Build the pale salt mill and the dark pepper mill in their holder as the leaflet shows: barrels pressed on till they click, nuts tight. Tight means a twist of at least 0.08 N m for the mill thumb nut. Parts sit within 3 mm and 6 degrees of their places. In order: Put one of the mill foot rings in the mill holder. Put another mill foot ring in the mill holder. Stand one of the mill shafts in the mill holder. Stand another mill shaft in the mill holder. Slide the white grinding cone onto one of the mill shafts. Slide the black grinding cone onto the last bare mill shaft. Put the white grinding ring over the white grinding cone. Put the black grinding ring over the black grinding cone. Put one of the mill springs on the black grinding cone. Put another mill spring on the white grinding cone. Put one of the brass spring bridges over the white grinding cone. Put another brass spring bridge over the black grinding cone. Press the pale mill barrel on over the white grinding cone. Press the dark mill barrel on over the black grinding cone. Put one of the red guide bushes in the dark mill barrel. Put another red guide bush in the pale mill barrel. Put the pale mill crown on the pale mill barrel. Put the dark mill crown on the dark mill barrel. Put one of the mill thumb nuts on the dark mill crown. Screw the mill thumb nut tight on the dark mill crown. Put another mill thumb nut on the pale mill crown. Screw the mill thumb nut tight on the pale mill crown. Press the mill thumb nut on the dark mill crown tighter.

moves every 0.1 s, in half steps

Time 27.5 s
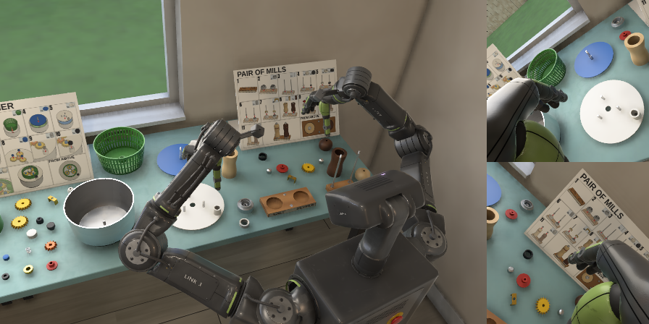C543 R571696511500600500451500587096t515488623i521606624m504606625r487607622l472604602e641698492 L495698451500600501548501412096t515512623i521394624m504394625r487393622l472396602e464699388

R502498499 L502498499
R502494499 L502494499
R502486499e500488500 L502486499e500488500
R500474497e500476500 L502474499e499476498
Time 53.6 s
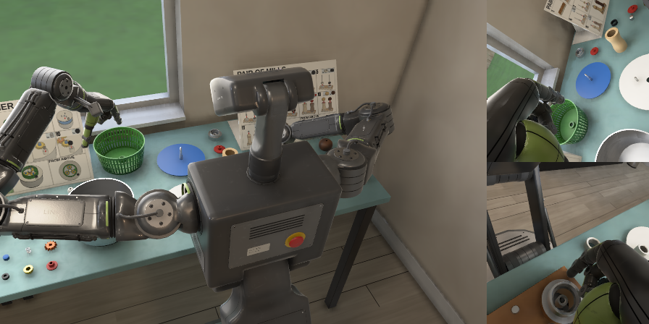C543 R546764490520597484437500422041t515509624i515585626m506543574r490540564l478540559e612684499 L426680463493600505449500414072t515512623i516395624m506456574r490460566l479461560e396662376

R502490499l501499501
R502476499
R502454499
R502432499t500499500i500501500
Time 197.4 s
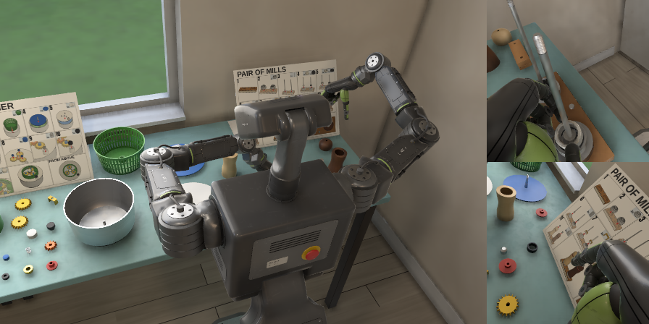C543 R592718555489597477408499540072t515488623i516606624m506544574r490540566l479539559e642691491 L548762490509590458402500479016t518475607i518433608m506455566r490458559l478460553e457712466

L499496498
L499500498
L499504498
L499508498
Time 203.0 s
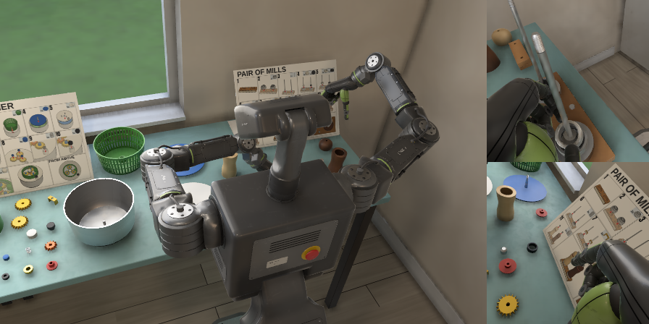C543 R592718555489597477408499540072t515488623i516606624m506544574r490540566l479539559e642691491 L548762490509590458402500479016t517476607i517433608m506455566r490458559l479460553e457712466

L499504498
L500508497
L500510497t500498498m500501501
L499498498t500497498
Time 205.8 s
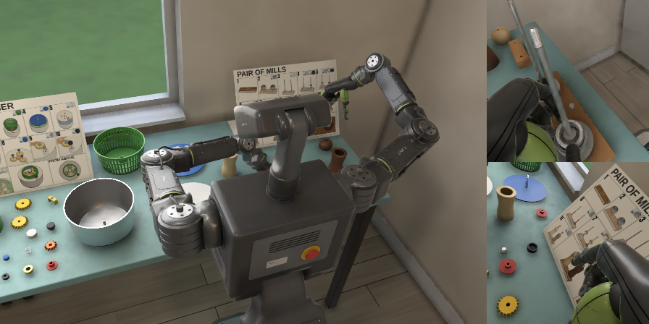C543 R592717555489597477408499540072t515488623i516606624m506544574r490540566l479539559e642691491 L548763490509590458402500479016t518476607i518433608m506456566r490458559l479460553e458713466

L500494497m500499498r500499499l500499499
Lr500499498
L500498497m500500498l500499498
hold
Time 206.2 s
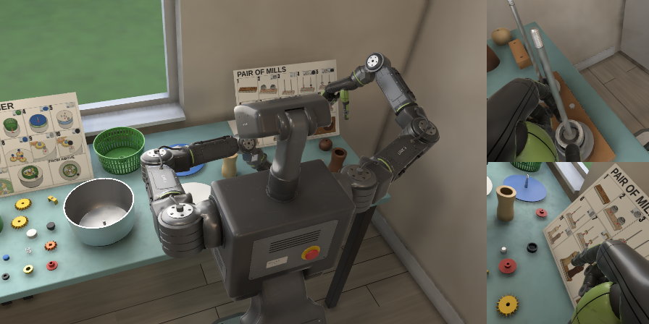C543 R592718555489597477408499540072t515488623i516606624m506544574r490540566l479539559e642691491 L548763490509590458402500479016t518475607i518433608m506455564r490457557l478459552e457713466

hold
hold
Lt499495498i501506498m500499499r499500499
Lt499494497i501507497
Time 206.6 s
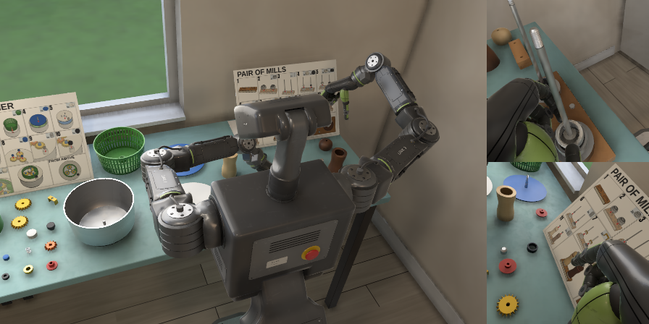C543 R592718555489597477408499540072t515488623i516606624m506544574r490540566l479539559e642691491 L548763490509590458402500479016t517475607i518433608m506455563r490457556l478458551e457713466

hold
hold
hold
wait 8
L499498498
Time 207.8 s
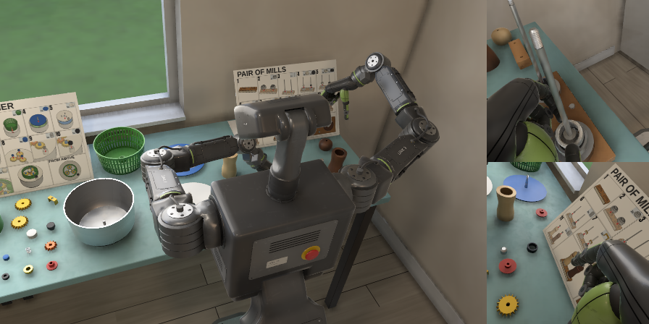C543 R592718555489597477408499540072t515488623i516606624m506544574r490540566l479539559e642691491 L548763490509590458402500479016t517475607i517433608m506454563r489457556l478458551e457713466

L496498498
L496500498t499495498i501507498
L497502497t499497498i500505499
L499504498t499499498i500504499m500501501r500500501l500500501
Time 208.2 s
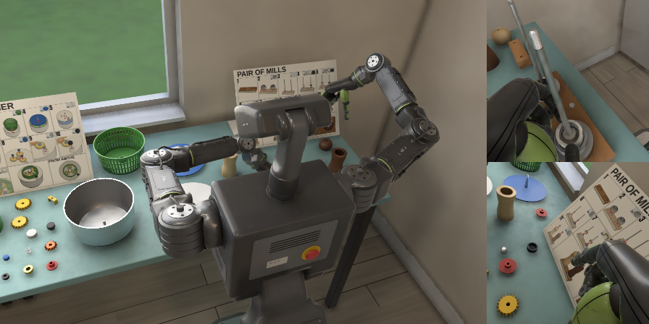C543 R592718555489597477408499540072t515488623i516606624m506544574r490540566l479539559e642691491 L548763490509590458402500479016t517475607i517433608m506454563r489457556l478458551e457713466

L499506498m500501503r500500502
L499498498t500498498l501501502
Lt500497499
Li501505498
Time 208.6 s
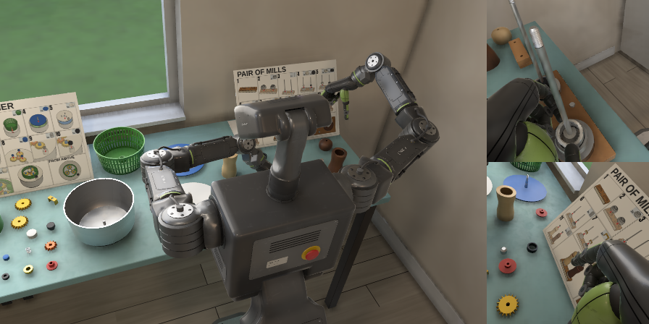C543 R592718555489597477408499540072t515488623i516606624m506544574r490540566l479539559e642691491 L548763490509590458402500479016t517475607i517433608m506455565r490457558l479459553e457713466

hold
hold
hold
Lt499498499i501504499m500500499
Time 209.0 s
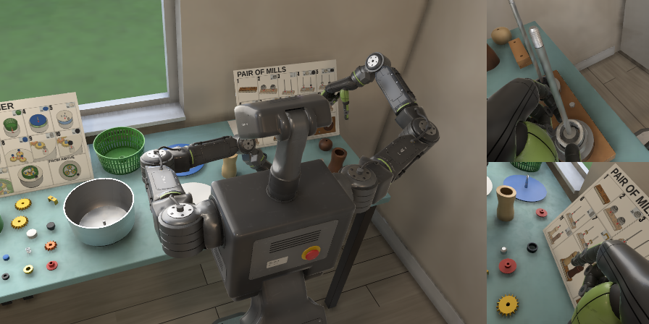C543 R592718555489597477408499540072t515488623i516606624m506544574r490540566l479539559e642691491 L548763490509590458402500479016t517475607i517433608m506455566r490457558l479459553e457713466

Lm500501500
Lm500500501r500501501
hold
hold
hold
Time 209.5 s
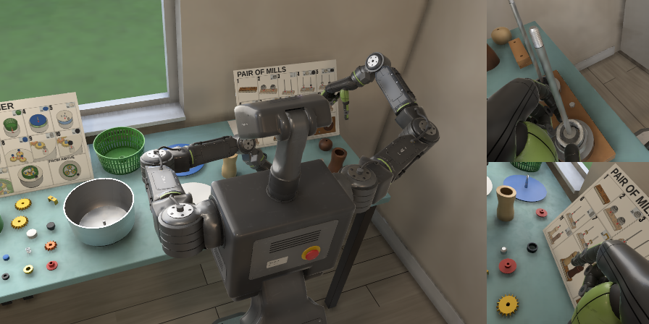C543 R592718555489597477408499540072t515488623i516606624m506544574r490540566l479539559e642691491 L548763490509590458402500479016t517475607i518433609m506455566r490458559l479460553e457713466

hold
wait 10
L497496500
L497498500
L497502500
